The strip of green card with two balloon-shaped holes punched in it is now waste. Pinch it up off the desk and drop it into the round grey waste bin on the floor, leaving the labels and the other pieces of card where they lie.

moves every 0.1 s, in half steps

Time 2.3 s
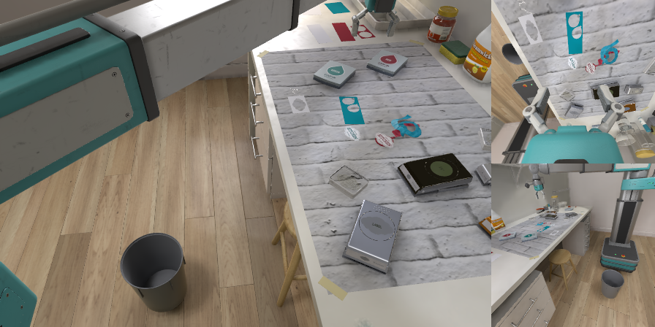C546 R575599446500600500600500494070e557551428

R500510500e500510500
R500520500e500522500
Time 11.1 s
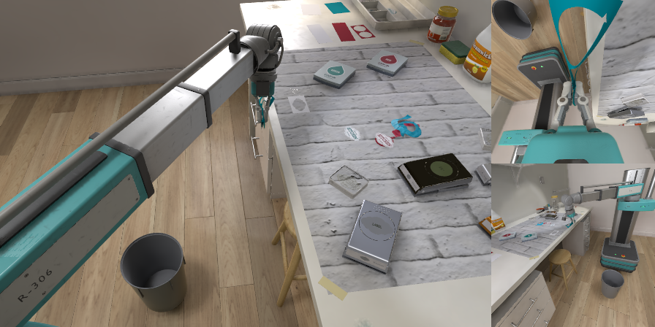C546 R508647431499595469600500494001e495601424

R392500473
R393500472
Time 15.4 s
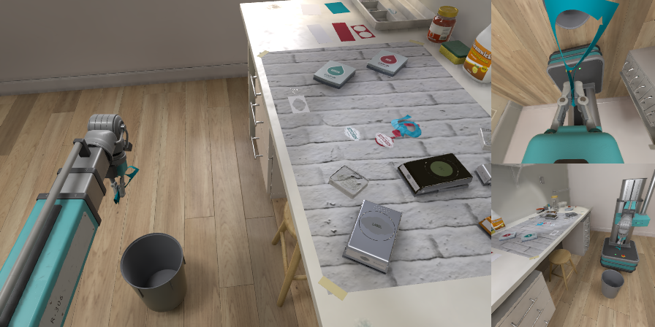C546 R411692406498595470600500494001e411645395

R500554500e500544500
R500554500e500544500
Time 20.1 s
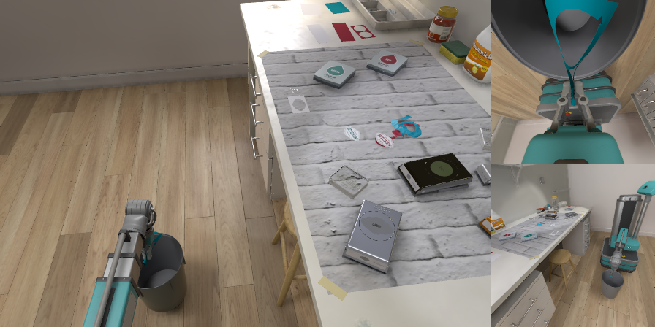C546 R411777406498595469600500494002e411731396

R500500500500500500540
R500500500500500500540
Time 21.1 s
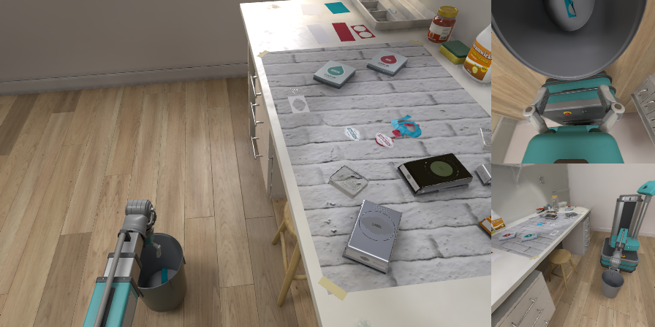C546 R411777406498595469600500494070e411731396

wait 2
R500496500
R500482500e500484500
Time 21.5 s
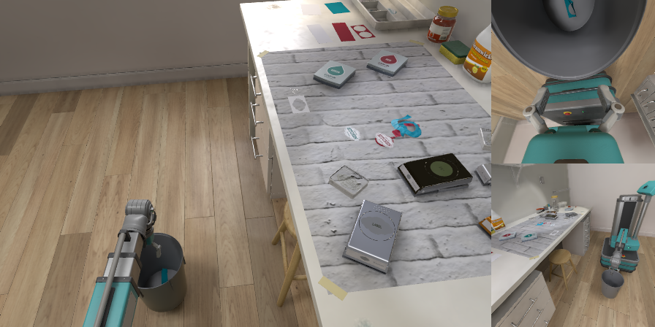C546 R411777406498595469600500494070e411731396

R500464500e500466500
R500452500e501456501
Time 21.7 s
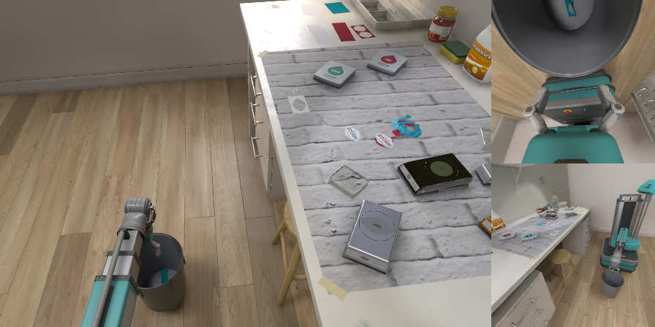C546 R411774406498595469600500494070e411727396

R500446500e500454503
R500448500e501456501
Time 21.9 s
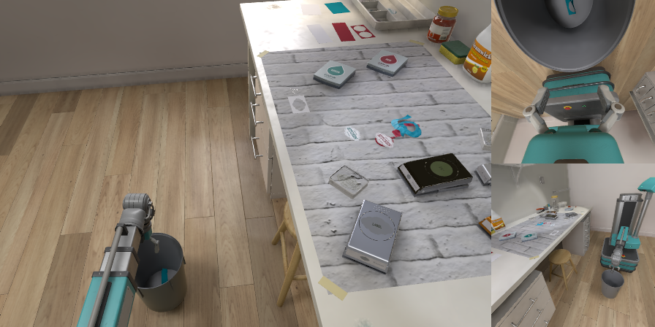C546 R411770406498595468600500494070e411722396

R501456499e500456497
R501472499e500472497
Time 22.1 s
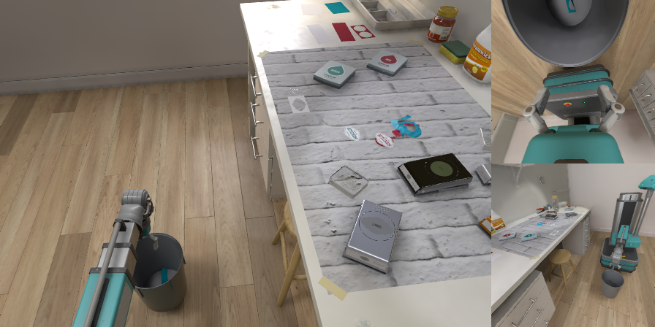C546 R411764406498595468600500494070e411717396

hold
hold
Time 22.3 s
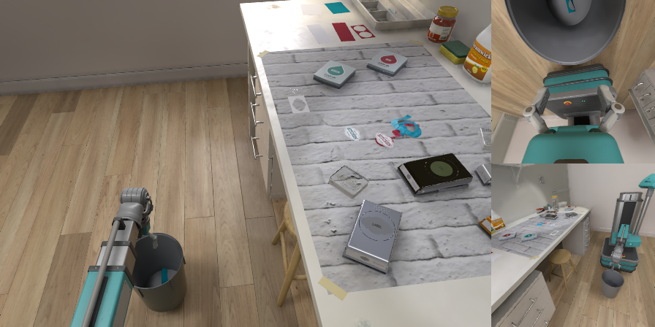C546 R411762406498595469600500494070e411716396

hold
hold
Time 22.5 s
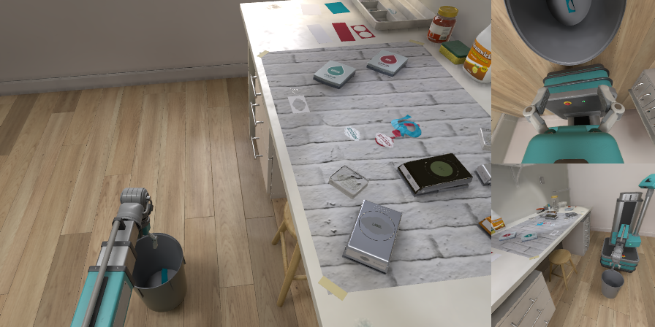C546 R411762406498595469600500494070e411716396

hold
hold
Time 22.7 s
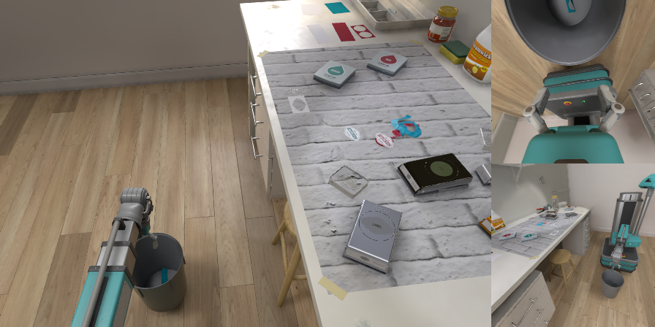C546 R411762406498595469600500494070e411716396

hold
hold
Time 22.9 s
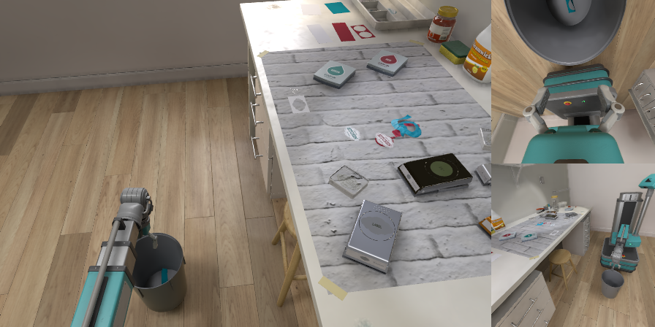C546 R411762406498595469600500494070e411716396

hold
hold
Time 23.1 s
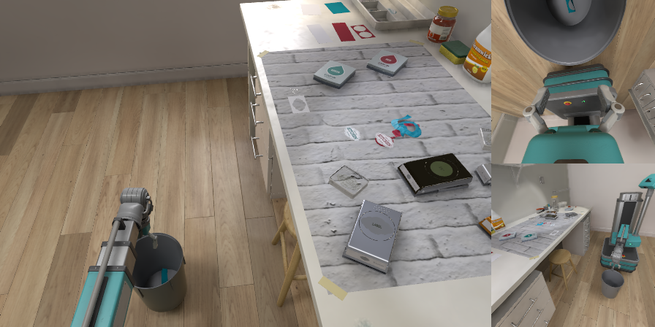C546 R411762406498595469600500494070e411716396

done
